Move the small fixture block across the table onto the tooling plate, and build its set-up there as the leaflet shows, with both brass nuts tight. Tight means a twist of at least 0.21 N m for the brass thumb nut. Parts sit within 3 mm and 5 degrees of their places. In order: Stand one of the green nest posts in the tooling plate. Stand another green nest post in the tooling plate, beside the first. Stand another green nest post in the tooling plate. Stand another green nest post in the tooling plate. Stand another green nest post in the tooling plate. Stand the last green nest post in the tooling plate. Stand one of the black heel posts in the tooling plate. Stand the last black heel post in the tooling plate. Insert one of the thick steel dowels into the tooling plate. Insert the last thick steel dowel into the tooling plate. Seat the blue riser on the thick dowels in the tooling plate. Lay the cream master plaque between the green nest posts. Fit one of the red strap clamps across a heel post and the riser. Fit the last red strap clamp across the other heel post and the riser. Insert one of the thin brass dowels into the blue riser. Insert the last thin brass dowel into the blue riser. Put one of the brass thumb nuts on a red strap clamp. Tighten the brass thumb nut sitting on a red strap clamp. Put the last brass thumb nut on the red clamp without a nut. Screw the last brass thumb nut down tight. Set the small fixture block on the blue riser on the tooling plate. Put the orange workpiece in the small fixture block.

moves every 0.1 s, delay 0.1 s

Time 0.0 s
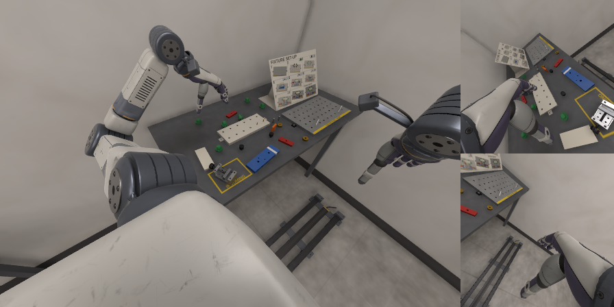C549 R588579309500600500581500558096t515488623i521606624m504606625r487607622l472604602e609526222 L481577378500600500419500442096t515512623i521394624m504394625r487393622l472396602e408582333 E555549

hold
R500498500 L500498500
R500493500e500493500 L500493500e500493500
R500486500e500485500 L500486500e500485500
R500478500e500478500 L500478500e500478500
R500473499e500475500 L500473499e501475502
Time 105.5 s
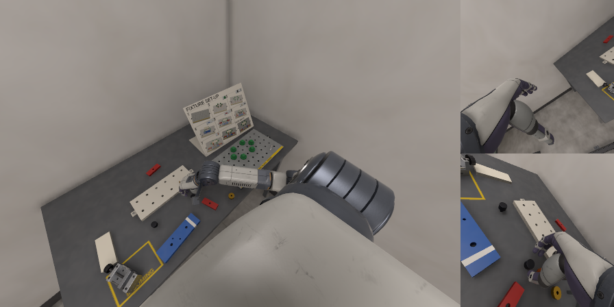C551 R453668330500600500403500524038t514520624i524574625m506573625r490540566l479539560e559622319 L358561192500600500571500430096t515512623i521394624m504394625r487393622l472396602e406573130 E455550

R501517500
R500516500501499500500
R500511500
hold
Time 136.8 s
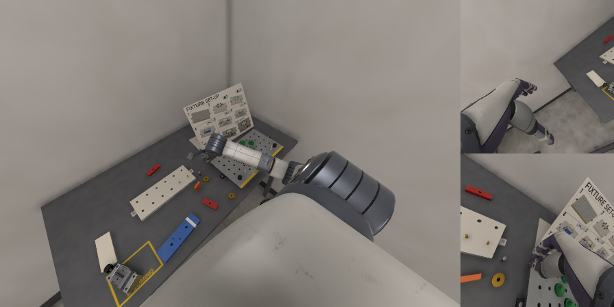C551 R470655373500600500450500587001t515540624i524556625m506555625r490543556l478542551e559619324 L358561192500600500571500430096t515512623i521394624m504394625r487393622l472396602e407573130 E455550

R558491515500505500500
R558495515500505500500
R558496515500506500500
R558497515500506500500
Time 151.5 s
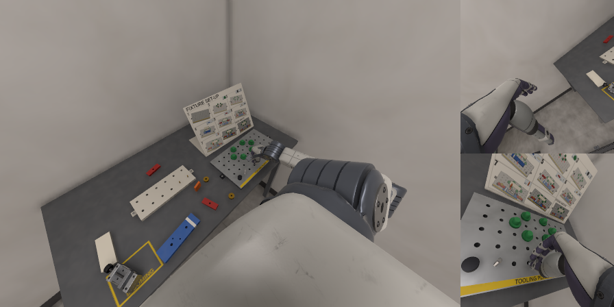C551 R531668378499600501472499596000t515540625i524555625m506554626r489543556l478541551e600602300 L358561192500600500571500430096t515512623i521394624m504394625r487393622l472396602e406573130 E455550

R499502500503500500500
R499503500503500500500
R500504499
R500504500t497509497m500494497r500501499l500500499
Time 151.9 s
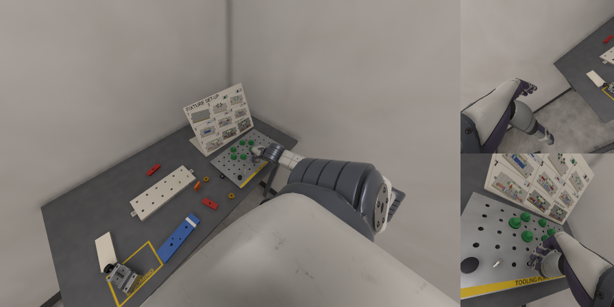C551 R531669378500600505472495596000t515540625i524555625m506554626r489543556l478541551e599604297 L358561192500600500571500430096t515512623i521394624m504394625r487393622l472396602e406573130 E455550

R500505500501500500500
R500504500
hold
hold
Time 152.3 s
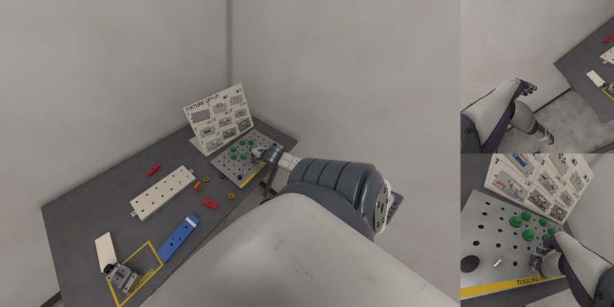C551 R531670378500600506472494596000t515539625i524554625m506554626r490543556l478542551e598605296 L358561192500600500571500430096t515512623i521394624m504394625r487393622l472396602e406573130 E455550

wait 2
R500503500
R500506500
R500507500
R500506500t499507498i499497499m500496498
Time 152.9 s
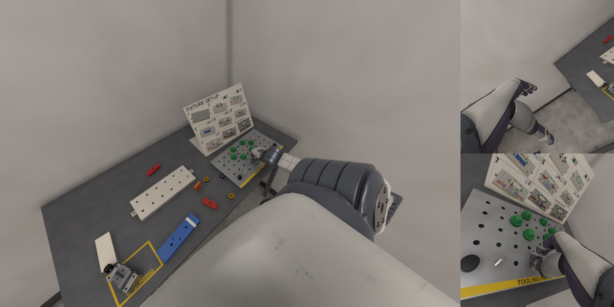C551 R531671378500600507472494596000t514539625i524554625m506554626r490543556l478542550e598606296 L358561192500600500571500430096t515512623i521394624m504394625r487393622l472396602e406573130 E455550

R500504500t500502499i500499499m500498499
R500502500t500499500i500501500m500501500
Rt500497500i500503500m500503500
Rt500495500i500505500m500505500
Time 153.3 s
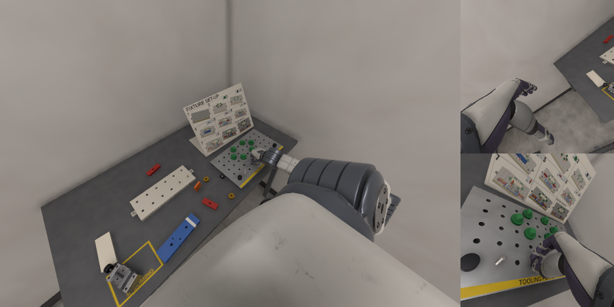C551 R531673378500600507472494596002t515538625i524555625m507555626r490543556l478542550e597607296 L358561192500600500571500430096t515512623i521394624m504394625r487393622l472396602e406573130 E455550

Rt500490500i500510500m500509499r500498504l501499503
Rt500490499r500499503
Rt500492499i500503500m500503499r500498507l501498506
Rt500495499r500499504l500499503
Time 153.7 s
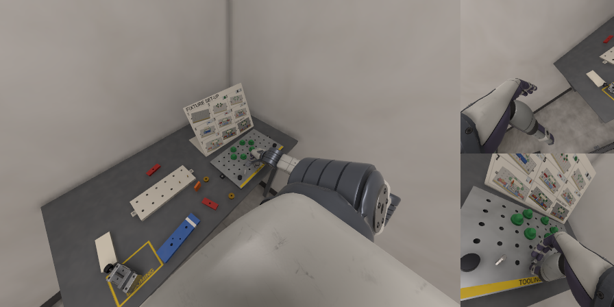C551 R531673378500600507472494596018t515531624i524564625m506563626r490542558l478541553e597607296 L358561192500600500571500430096t515512623i521394624m504394625r487393622l472396602e406573130 E455550

Rt501500500i500498500r500500504
Rt500503501m500499500r500500502l500500502
Rr500500502
Rt500503500r500500502
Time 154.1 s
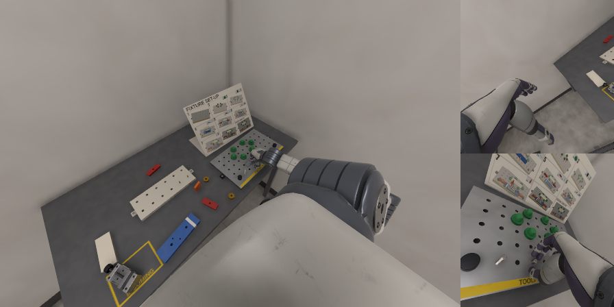C551 R531673378500600507472494596020t515528624i524563625m506563625r490541563l478539556e597607296 L358561192500600500571500430096t515512623i521394624m504394625r487393622l472396602e406573130 E455550

Rt500503500r500500502l501500502
R500498501r500499501
R500493500r500499501e504494504
R500486500
R500480500t500499500
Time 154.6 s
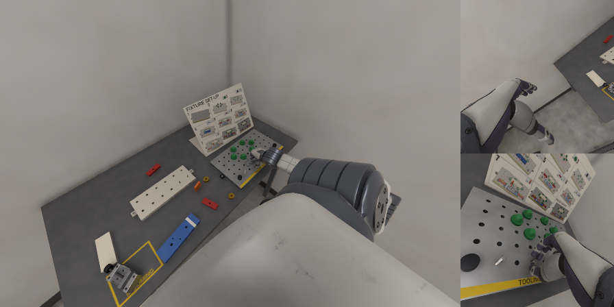C551 R531672378500600506472494596016t515532624i524563625m506563625r490541566l479539559e598606296 L358561192500600500571500430096t515512623i521394624m504394625r487393622l472396602e406573130 E455550

R500473500
R500464500
R500458501
R500457500
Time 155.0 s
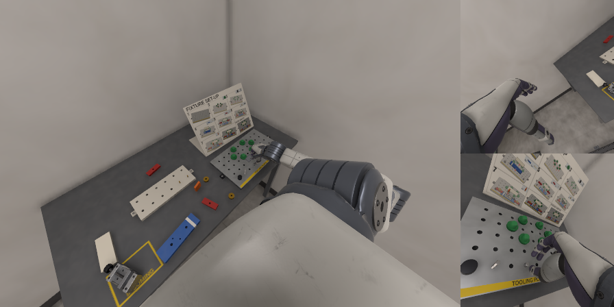C551 R531664378500600507472494596017t515531624i524563625m506563625r490540566l479539559e601601298 L358560192500600500571500430096t515512623i521394624m504394625r487393622l472396602e406573130 E455550

R500464500
R500473500
R500484500
hold
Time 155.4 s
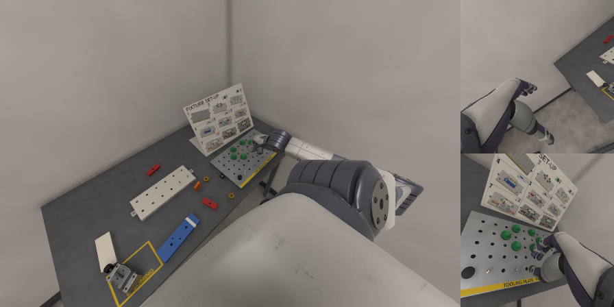C551 R531648378500600507472493596017t515531624i524563625m506563625r490540566l479539559e604596300 L358560192500600500571500430096t515512623i521394624m504394625r487393622l472396602e406573130 E455550

hold
hold
B500500501
B500501506
B500502517
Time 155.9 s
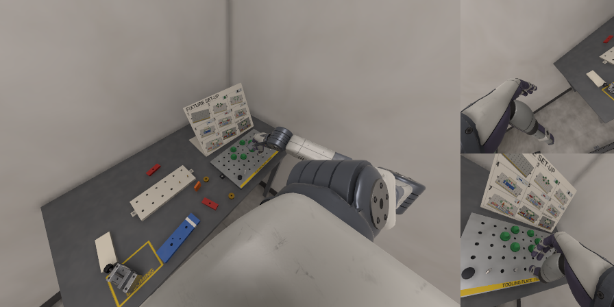C551 R531646378500600507472494596017t515531624i524563625m506563625r490540566l479539559e604595300 L358560192500600500571500430096t515512623i521394624m504394625r487393622l472396602e406573130 E455550

B500504530
B500505542
B500506553
B500508563
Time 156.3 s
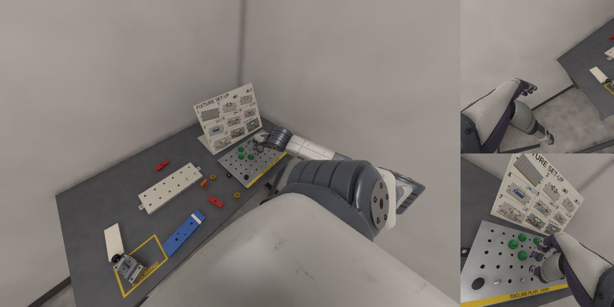C551 R531646378500600506472494596017t515531624i524563625m506563625r490540566l479539559e604595300 L358560192500600500571500430096t515512623i521394624m504394625r487393622l472396602e406573130 E455550

B501509570
B502509574
B502509578
B502510580
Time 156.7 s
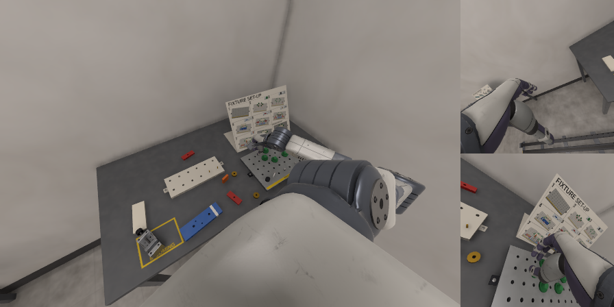C551 R531646378500600507472494596017t515531624i524563625m506563625r490540566l479539559e601595303 L358560192500600500571500430096t515512623i521394624m504394625r487393622l472396602e408573127 E455550

B503510579
B504509577
B504508573
B503507565
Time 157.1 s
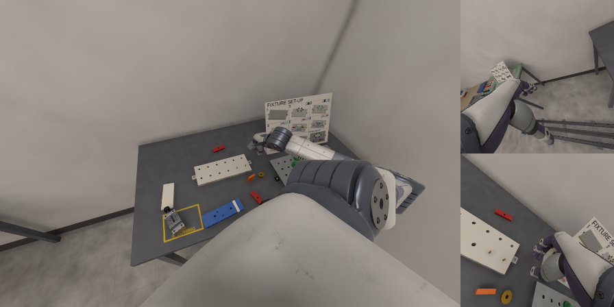C551 R531646378500600507472494596017t515531624i524563625m506563625r490540566l479539559e604595301 L358560192500600500571500430096t515512623i521394624m504394625r487393622l472396602e406573130 E455550

B503506556
B504505546
B503504535
B501502522
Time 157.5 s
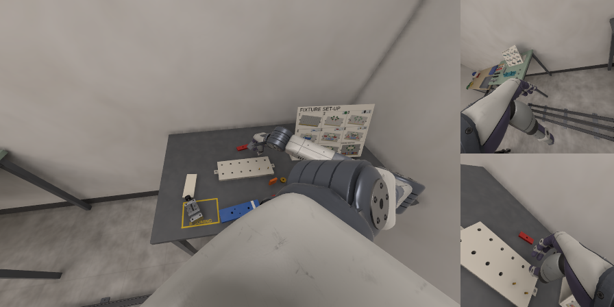C551 R531646378500600507472494596017t515531624i524563625m506563625r490540566l479539559e604595301 L358560192500600500571500430096t515512623i521394624m504394625r487393622l472396602e406573130 E455550

B501501510
hold
hold
hold
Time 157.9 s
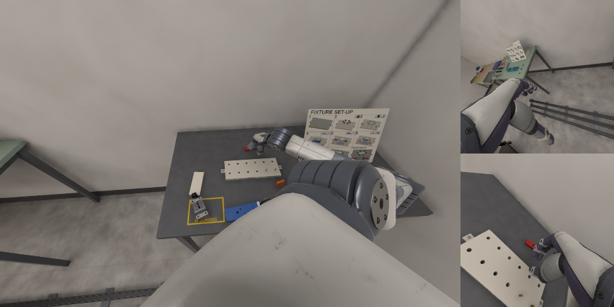C551 R531646378500600507472494596017t515531624i524563625m506563625r490540566l479539559e604595300 L358560192500600500571500430096t515512623i521394624m504394625r487393622l472396602e406573130 E455550

hold
hold
Re497507496
Re490521488
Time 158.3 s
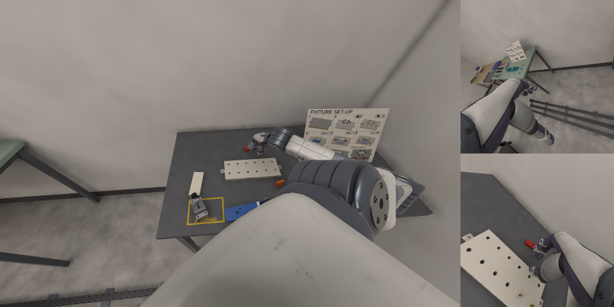C551 R531646378500600507472494596017t515531624i524563625m506563625r490540566l479539559e604595300 L358560192500600500571500430096t515512623i521394624m504394625r487393622l472396602e406573130 E455550

Re483532482
Re477537479
Re474537480
Re470537481
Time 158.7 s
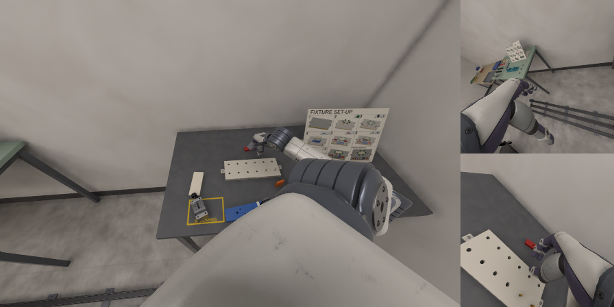C551 R531646378500600507472494596017t515531624i524563625m506563625r490540566l479539559e599605294 L358560192500600500571500430096t515512623i521394624m504394625r487393622l472396602e406573130 E455550

Re469534483
Re476524488
hold
hold
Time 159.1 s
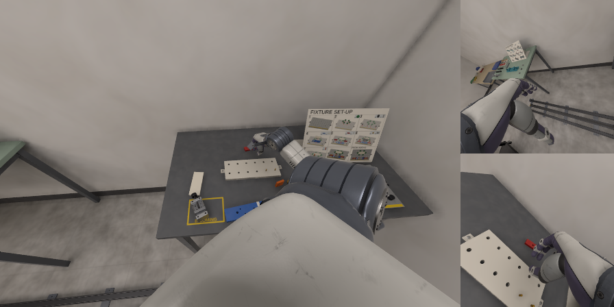C551 R531646378500600507472494596017t515531624i524563625m506563625r490540566l479539559e588618288 L358560192500600500571500430096t515512623i521394624m504394625r487393622l472396602e406573130 E455550

hold
R499500498500497500500t500491500i500509500m500509500
R499500495500493500500t500479500i500521500m500521500
R498501491500488499500t500475500i500524500m500522500
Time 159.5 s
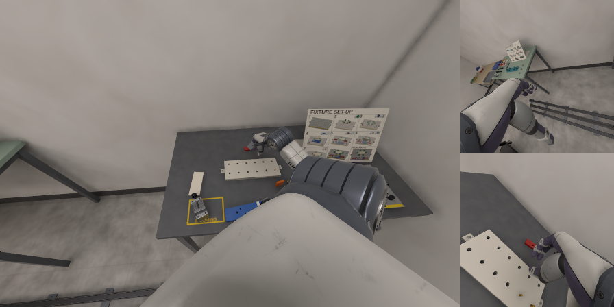C551 R531646378500600507472494596018t515530625i524563625m506563625r490540566l479539559e587618287 L358560192500600500571500430096t515512623i521394624m504394625r487393622l472396602e406573130 E455550

R497501488500484499500m500517500
R496501487500481499500
R497501486499480499500
R497502485499479499500
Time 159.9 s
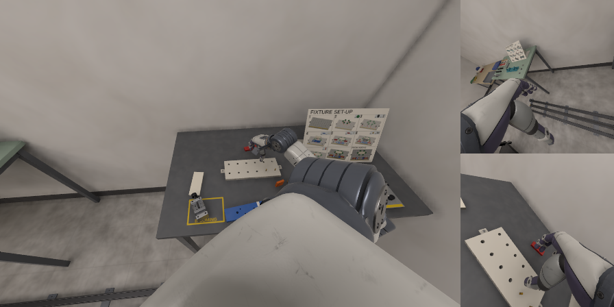C551 R530646374500600507452494588068t515505625i524588625m507588625r490540566l479539559e593613286 L358560192500600500571500430096t515512623i521394624m504394625r487393622l472396602e406573130 E455550

R496502485499479499500
R496502486500479500500
R496502486499480500500
R497501485499480499500
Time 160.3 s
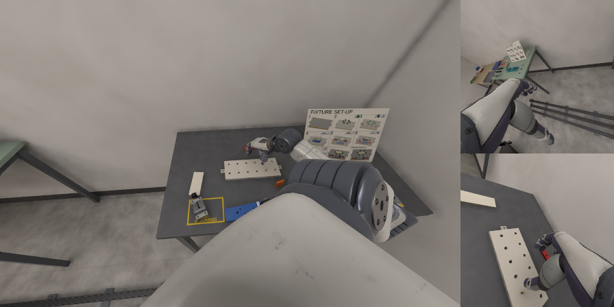C551 R528647368500600506430496571070t515504625i524589625m507589625r490540566l479539559e600605287 L358560192500600500571500430096t515512623i521394624m504394625r487393622l472396602e406573130 E455550

R496501485499479499500
R496502485500479499500
R496502486500479500500
R496502485499479499500
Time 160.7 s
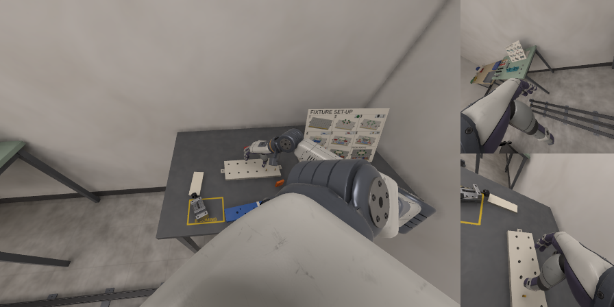C551 R527647362500600505413497549070t515504625i524589625m507589625r490540566l479539559e605598290 L358560192500600500571500430096t515512623i521394624m504394625r487393622l472396602e406573130 E455550

R497502486499480499500
R496502485499479499500
R496502485499479499500
R496502485500479499500
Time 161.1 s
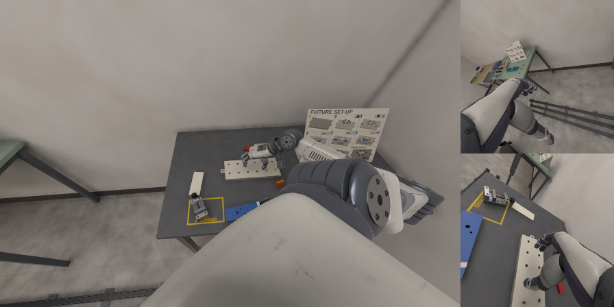C551 R526648357500600505403498526070t515504625i524589625m507589625r490540566l479539559e607593294 L358560192500600500571500430096t515512623i521394624m504394625r487393622l472396602e406573130 E455550

R496502486500480499500
R496503486499480500500
R496503486499479500500
R497503485499479499500
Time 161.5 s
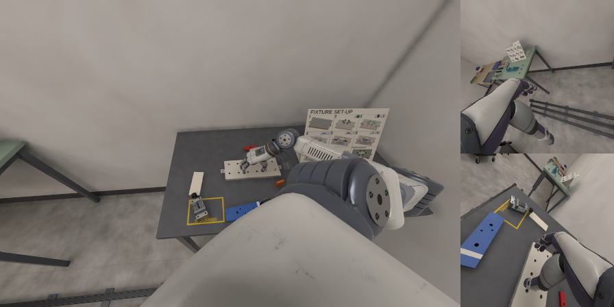C551 R524649350500600505400500494070t515504625i524589625m507589625r490540566l479539559e608590299 L358560192500600500571500430096t515512623i521394624m504394625r487393622l472396602e406573130 E455550

R497503485500479499500
R496503485500480499500
R496503486499480499500
R496503485499479499500
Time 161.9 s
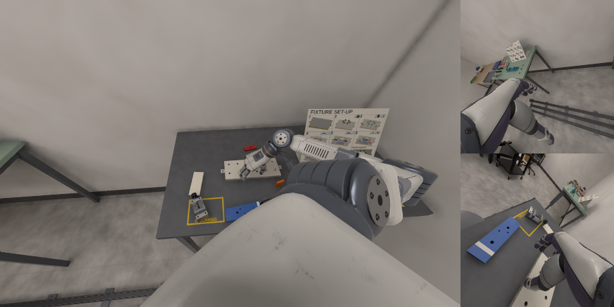C551 R523650345499600504405501470070t515504625i524589625m507589625r490540566l479539559e607588304 L358560192500600500571500430096t515512623i521394624m504394625r487393622l472396602e406573130 E455550

R496504486499479500500
R496504486499480500500
R496504486499480500500
R496504485500479499500
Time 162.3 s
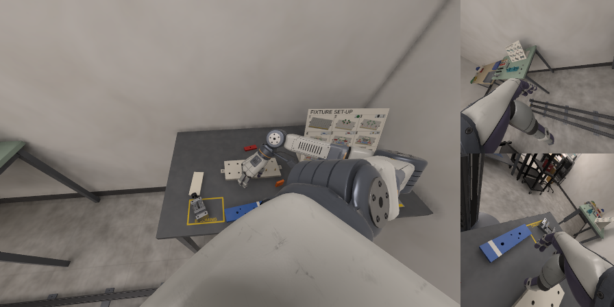C551 R521651339499600503419501442070t515504625i524589625m507589625r490540566l479539559e605586311 L358560192500600500571500430096t515512623i521394624m504394625r487393622l472396602e406573130 E455550

R496504485500479499500
R496504485500479499500
R496505486499480500500
R496505486499479500500
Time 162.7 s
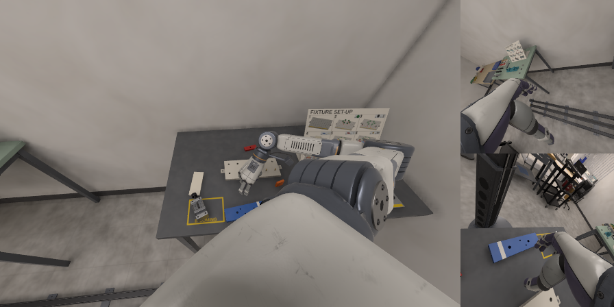C551 R520653333499600503438502421070t515504625i524589625m507589625r490540566l479539559e602583318 L358560192500600500571500430096t515512623i521394624m504394625r487393622l472396602e406573130 E455550

R497505486499479500500
R496505485499479500500
R496505485499480500500
R496504485500480499500
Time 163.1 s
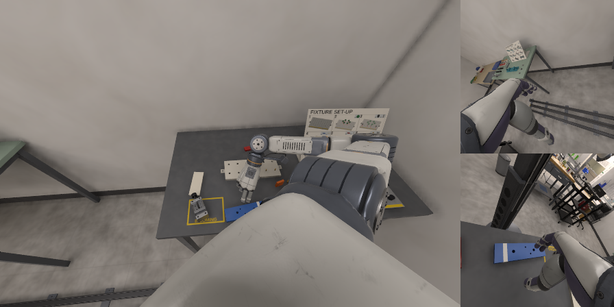C551 R518655327499600502463501407070t515504625i524589625m507589625r490540566l479539559e597584325 L358560192500600500571500430096t515512623i521394624m504394625r487393622l472396602e406573130 E455550

R496504485500480499500
R496505485499479500500
R496505485499479500500
R496505486500479499500
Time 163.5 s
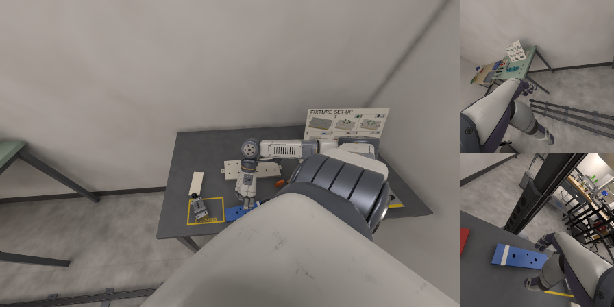C551 R517657321499600501490501400070t515504625i524589625m507589625r490540566l479539559e591590328 L358560192500600500571500430096t515512623i521394624m504394625r487393622l472396602e406573130 E455550

R496507486500480499500
R497518488499484500500
R498530491499488500500
R499532495
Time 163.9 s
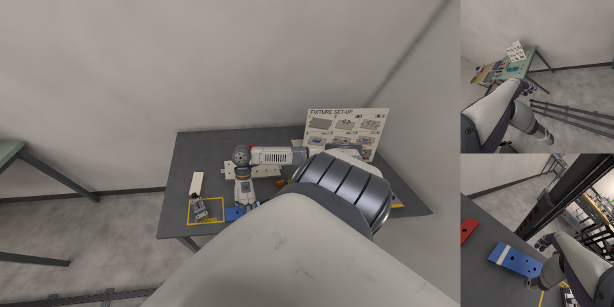C551 R515660316499600500516500401070t515504625i524589625m507589625r490540566l479539559e585597328 L358560192500600500571500430096t515512623i521394624m504394625r487393622l472396602e406573130 E455550

R500525498
R500514500501500500500
R500506500
hold
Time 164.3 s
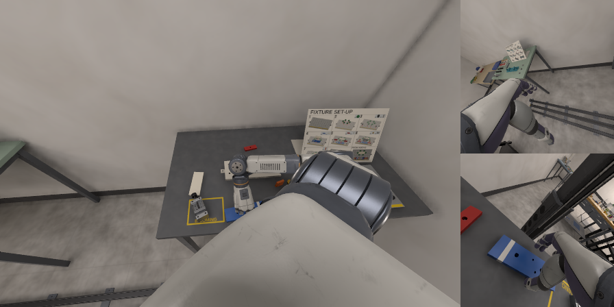C551 R515671315500600500522500402070t515504625i524589625m507589625r490540566l479539559e583603326 L358560192500600500571500430096t515512623i521394624m504394625r487393622l472396602e406573130 E455550

hold
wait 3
R501506500499499500500
R501512501
R501516501
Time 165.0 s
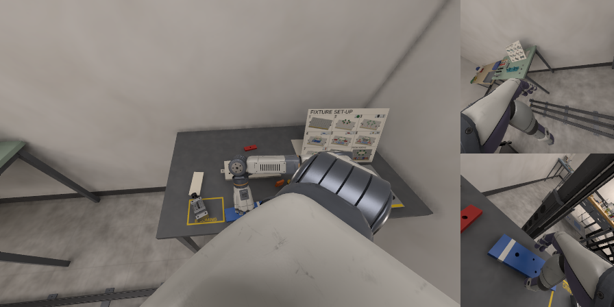C551 R515671315500600500522500402070t515504625i524589625m507589625r490540566l479539559e582603326 L358560192500600500571500430096t515512623i521394624m504394625r487393622l472396602e406573130 E455550

R500515501
R500510500
hold
hold
